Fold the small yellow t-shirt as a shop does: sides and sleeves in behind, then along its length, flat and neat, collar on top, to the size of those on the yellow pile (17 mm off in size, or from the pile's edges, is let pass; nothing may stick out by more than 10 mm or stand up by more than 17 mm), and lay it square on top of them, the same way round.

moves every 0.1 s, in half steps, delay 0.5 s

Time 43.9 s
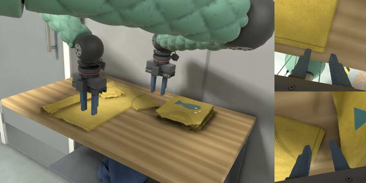C522 R526601496497600502583503444036e549512375 L464601445497600502583503444036e377498519

R496520501 L497522500
R496516501 L497518500
R497510500 L497512500
R499506498 L497506500
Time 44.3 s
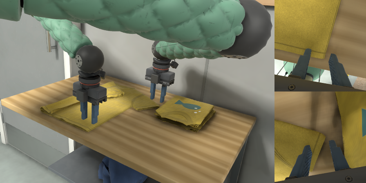C522 R526612496497600501583503444036e548518376 L464612446497600502583504444036e378504518

hold
R499502498 L497502500
hold
R499502498500500500500
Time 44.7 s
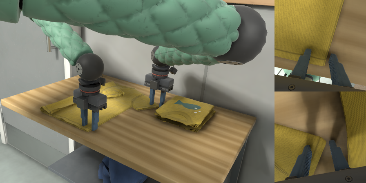C522 R526617496497600501583503444035e547520377 L464617446497600502583504444036e378507517

R499502498500500500497 L497502500500500500497
R497502500
R496502501 L496502501
L494502502499500498497
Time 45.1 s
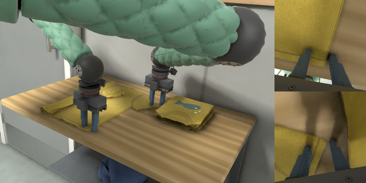C522 R526617496497600502583504444036e547520377 L464617446497600502583504444036e378507517

R496502501499500498497 L494502502
R493502500e491504517 L494502502500500500497
R494502499499500498497e491504517 L494502502
R496502501e491506517 L494502502500500500497
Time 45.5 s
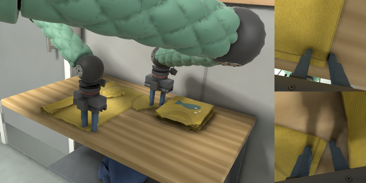C522 R525617497496600502583504444032e547520377 L463617446497600502583504444033e378507517

R496502501500500500497
R493502500 L494502502499500498497
R494502499500500500497 L492502503
R493502500 L492502503500500500497
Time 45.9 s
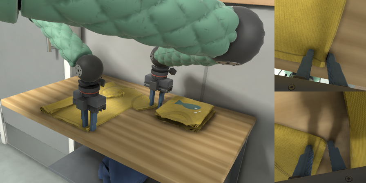C522 R525617497497600502583504444026e547520378 L463617446497600502583504444027e378507517

R496502501499502498497 L492502503
R494502502 L494502502500500500497
R494502499500500500497 L492502503
R493502500 L494502502500500500497
